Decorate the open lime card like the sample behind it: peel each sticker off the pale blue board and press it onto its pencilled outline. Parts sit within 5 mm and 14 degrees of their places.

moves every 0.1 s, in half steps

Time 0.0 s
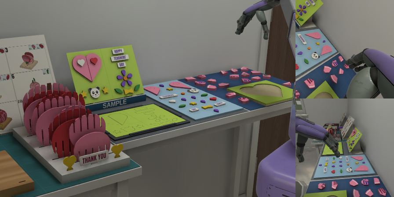C519 R599587704500600500421500561093t515490622i521603619m504605623r487605619l472601598e622544666

R501498498
Rm500499500
Ri498500500m500485501r500493502l500498501
Ri496500500m500461494r500464501l501481507
Ri495500500m501442477r501441485l504457503
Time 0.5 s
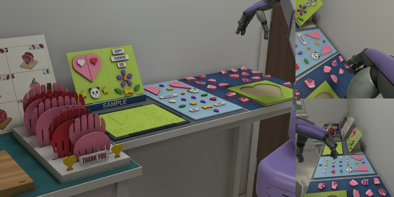C519 R599587704500600500421500561087t515490622i519603619m504580622r487585623l472592603e622544666

Rm502447465r503437465l509439482
Rm502468470r505459461l509450468
Ri499500500r503482470
Rm501496493r501497490l503491483
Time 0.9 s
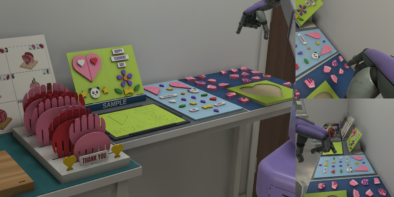C519 R599587704500600500421500561065t515490622i516603619m506537589r491532582l481534575e622544666

Rm500499497r500499497l502498494
Rr500499498 B497496500
Rr500499496l501500498 B491486500
B483473500
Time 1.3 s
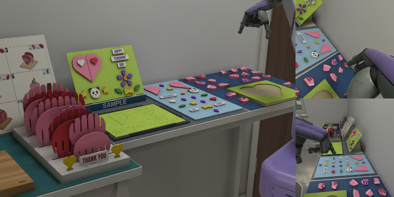C519 R602586705500600500421500561065t515490622i516603619m506537587r491531580l482533571e625544667

Rr500500498 B476464500
B473460501
Rr500500499 B475462501
B481470500
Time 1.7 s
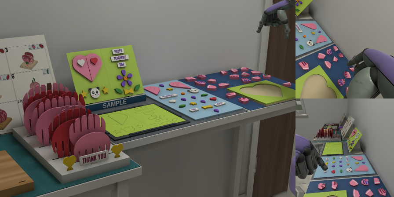C519 R621587712500600500421500561065t515490622i516603619m506537587r491532579l482533570e642544673

B489483500
R493498496
hold
hold
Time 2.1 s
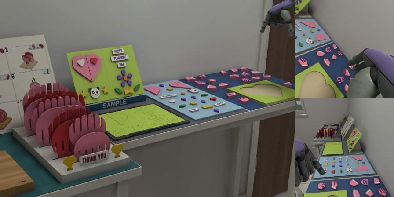C519 R623586712500600500421500561065t515490622i516603619m506537587r491532579l482533570e647544675

hold
hold
hold
hold
R492500494t500504500i500497501
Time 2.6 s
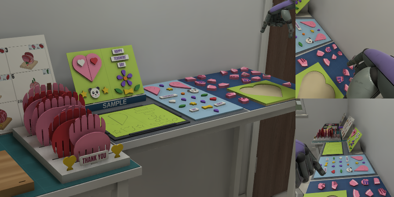C519 R624587713500600500421500561065t515490622i516603619m506537587r491532579l482533570e647544675

R484504487500502500500t500507500i500494502
R471514478500504500500t500510500i499491502
R458524468500504500500t500511500i499490503
R449534459500504500500t500510496i499490498
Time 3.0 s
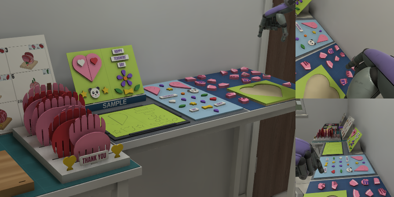C519 R617590708500600500422500563049t515501622i515593621m506537587r491532579l482533570e642547671

R444540456500506500500t500512489i500491494
R442546455500506500500t500510487i500491488
R440552454502508501500t501509489i502491486
R442554455502508501500t501506493i502490489
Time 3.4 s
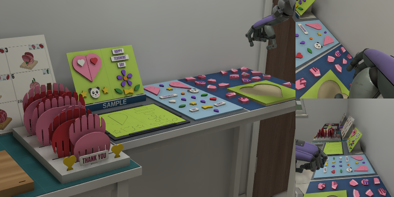C519 R606600699500600500425500567030t516514609i516581609m506537587r491532579l482533570e632555661

R440556454500506500500t501506496i501496494
R440560454500506500500t500505497i500496498
R442562455500506500500t500504499i500499499r500500499
R442564455500506500500t500506499i500495499m500499497r500499496l501499498
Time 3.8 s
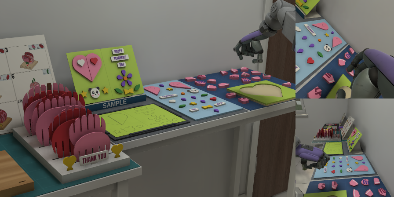C519 R594613691500600500428500570022t516520606i516576605m506536587r491532579l482533570e622565651

R442566455500506500500t500501500i500499500m501500500r500500499l500500501
R442568455500506500500t500503499i500496499m500499499r500499498l500500499
R442570455500506500500t500498500i500501501m500500502r500500501l500500502
R442570455499506502500i500501500l500500501
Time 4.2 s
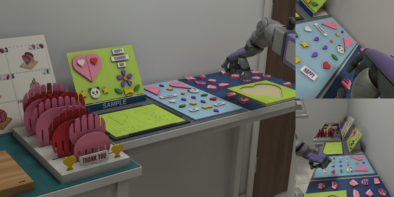C519 R582627682501600500431500573018t516522605i517574605m506536586r491531578l482532570e612577641

R442570455499506502500m500501501
R448566458500506500500
R454560464502506501500r500500499
R465546472
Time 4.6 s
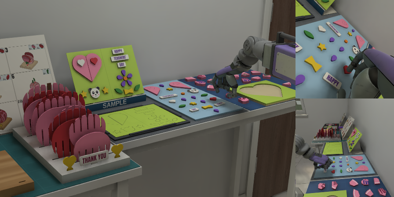C519 R572640674500600500435500576021t516521605i517576605m506536587r491531579l482532570e603588633

R477530483500502500500
R490512493
R497504496
hold
hold
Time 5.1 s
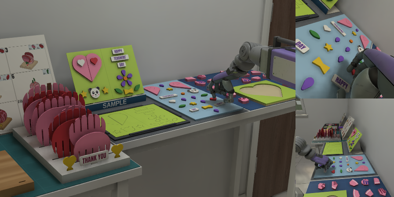C519 R569643673500600500435500576021t516521605i517576605m506536587r491531578l482532570e600592631

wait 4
R500496500
hold
hold
R503500499
hold
R502502501
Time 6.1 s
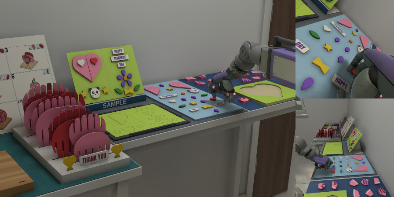C519 R570642673500600500435500576021t516521605i517576605m506536587r491531578l482532570e600591631

R502506501
R502510501
R501510503
R503510504
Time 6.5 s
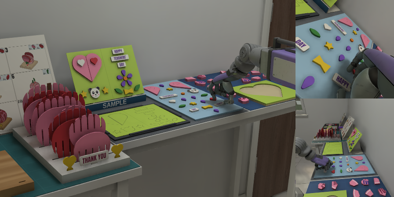C519 R570644673500600500435500576021t516521605i517576605m506536587r491531578l482532570e600593631

R503510504
R502510501
R502510501
R501510498
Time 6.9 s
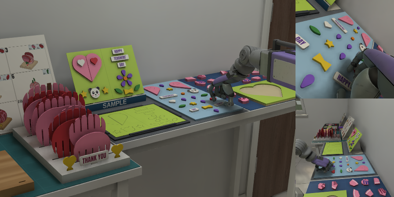C519 R570646674500600500435500576021t516521605i517576605m506536587r491531578l482532570e601595632

R500508500
R500506500
hold
R500498500
Ri500500501
hold
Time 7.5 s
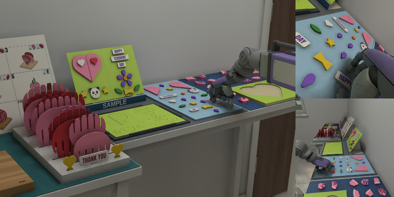C519 R570647674500600500435500576021t516520605i517575605m506536587r491531578l482532570e600595632

hold
R503500499
hold
Rt501502499i500497500
R501498498t501504499i500495500
R502496496499500502500t501504499
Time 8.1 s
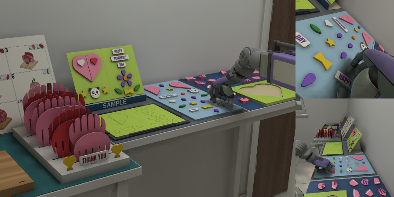C519 R570647673500600500435500576017t517523605i517572605m506536587r491531578l482532570e601595632

Rt501504499i501495500
Rt500503500i501495500
Rt500503500i501495500
Ri500495499
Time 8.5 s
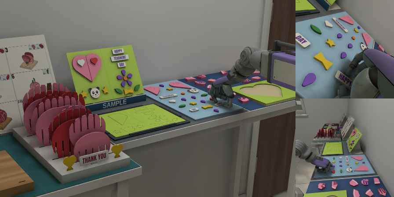C519 R570647673499600500435500576010t517526604i518567605m506536587r491531578l482532570e601595631

Rt500503500i500495499
Rt500503500i500495499
Rt500503499i501495499
Rt500503500i500498500
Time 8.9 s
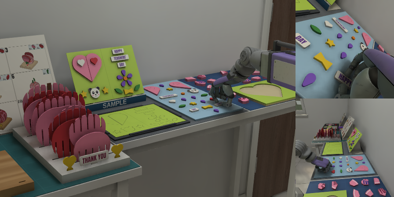C519 R570647673499600500435500576004t517530604i518562605m506536587r491531578l482532570e601595632

R503500499t500503500i500501500
Rt500504500
Rt500504500i500501500
Rt500504500
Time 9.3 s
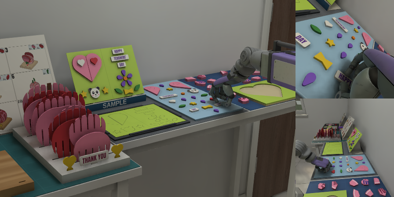C519 R570647673499600500435500576001t517534604i518563605m506537587r491531578l482532570e601595631

R500500500t500503500
Rt500503500
Rt500500498i500497499
Rt501503497i501495498m500498496r500499496l501500497
Rt501502497i501496498l502499496
Rt501504498m500498496r500499496
R501498498i500496499m500498496r500499496l501500497
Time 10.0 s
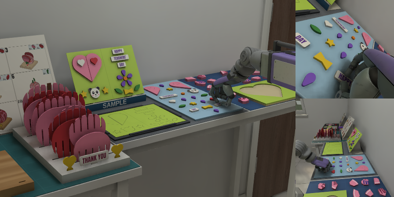C519 R570647673499600500435500576000t518535604i519561603m506535583r492530575l483531567e601595632

R501492498t500505498m500498496r500499496l501500497
R496484498i501495498m500499496r500499496l501500497
R486476497t500506497i501494497m500499496r500499496l501500497
R465474493t501507496i502493496m500499496r500499496l501500497
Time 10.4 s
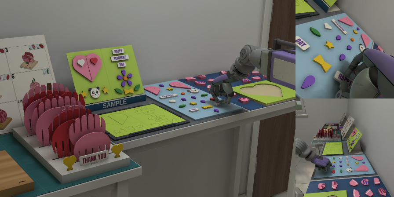C519 R569645673499600500435500576000t517535604i519561604m507533579r492529571l483531563e600593631

R439478487500502500500t501508496i501492496m500499496r500499496l501500497
R416486482500504500500m500499496r500499496l501500497
R400494478500504500500
R392498476500504500500m500500497r500500496l500500498
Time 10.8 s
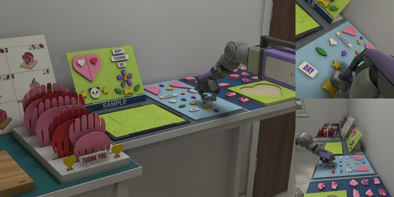C519 R554642670500600500437500577000t518535604i518561604m507532574r492528568l483531559e587591629

R386498475500504500500
R386498475502504501500m500500497l500500499
R386498475501504503500
R388500476499506502500m500500498r500501497
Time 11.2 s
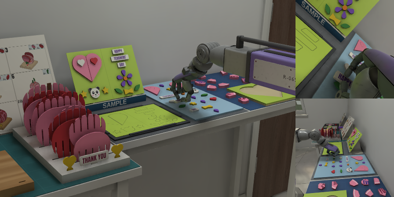C519 R531642665500600500439500579000t518535604i518561604m507532571r492528565l483531557e567591626

R385498477
R390498477500504500500
R398502479502504501500
R415506481501504503500
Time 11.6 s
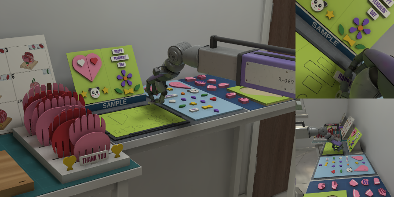C519 R509642661501600500442500581000t518535604i518561604m507532570r492529564l483531557e546591624

R437514487
R460518490
R484520496
R496516498
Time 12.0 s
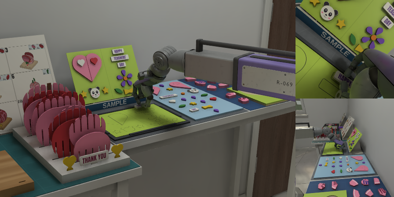C519 R499646659500600500442500582000t518535604i518561604m507532570r492529564l483531557e538594622

R503512499
R503510499500502500500
hold
hold
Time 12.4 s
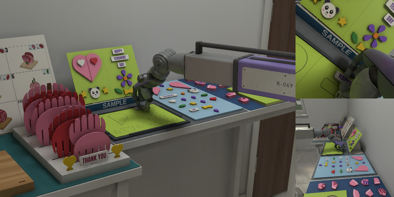C519 R499647659499600500443500582000t518535604i519561604m507532570r492529564l483531557e537596622

R502506501t500508496
Rt500504498i501497498r500500499
R503502499t500500501i500501500r500499500
R503496499t500499500r499500500
R502488501r500500499
R504480502t500498500i499502501r500501500
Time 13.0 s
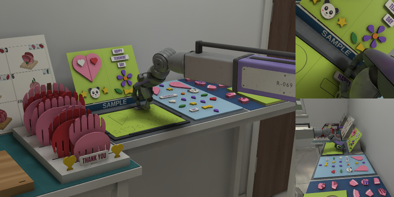C519 R499646659500600500443500582000t518534604i519562604m507532570r492529564l483531557e537595622

R509474509t500495501i499504501m500500503r500501504l500500502
R517472518t500493501i499506501m500502511r499501507l500500509
R533478536t500494501m500502508r499500505l500500506
R550488550500502500500t500497499m500501506r499500506l500501509
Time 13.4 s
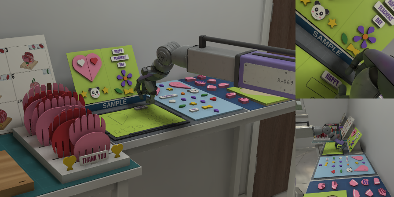C519 R503642664500600500443500582008t518527605i518568605m507534578r492529571l482531563e540591625

R563494561500504500500m500501506r500500505
R569496566m500501506l500501506
R569498571500504500500r500501503
R565500573m499501503
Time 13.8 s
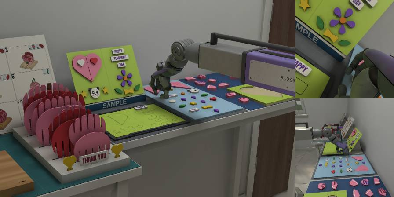C519 R516642677500600499445500584009t518527604i517568605m507534584r492530577l482531569e550591636

R553504574500504500500m499501502l500501502
R540508569m500501502r500501501
R526514553m500502502
R515518535
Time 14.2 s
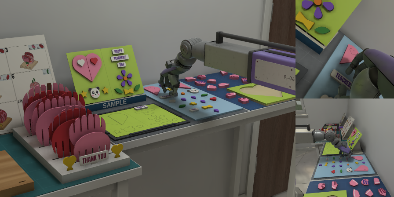C519 R523644690499600499446500584010t518527604i517568605m506536586r492531578l482532570e557592648

R508514518503502499500m500501501
hold
hold
hold
hold
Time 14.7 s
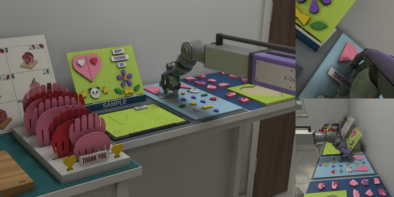C519 R524645691500600500447500585010t518527604i517568605m506536587r492531578l482532570e557594649

R500504500t500501500i500498500
R500510500t500505500i501495499
R501510498
Ri501495499
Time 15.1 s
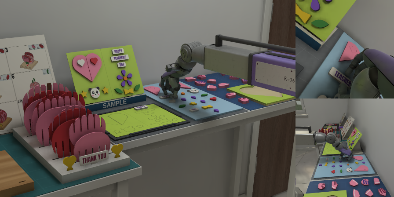C519 R524647691500600500447500585005t518531604i518565605m506536587r492531578l482532570e557595649

Ri501496500
Ri500496500
Rt500502500i500501500
Rt500503500
Rt500504500
Rt500504500
Rt500501500
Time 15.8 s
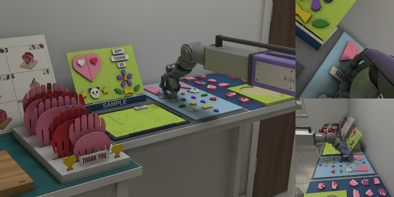C519 R524647691500600500447500585000t518535604i519564604m506536587r492531578l482532570e557596649

Rt500501498i500497499m500499499r500500498
Rt501504497i501493498m500498496r500499496l501499497
Rt501507496i501492496l502499496
Rt500505498i500495498m500498496r500499496
Rt500507497i501494498m500498496r500499496l502499496
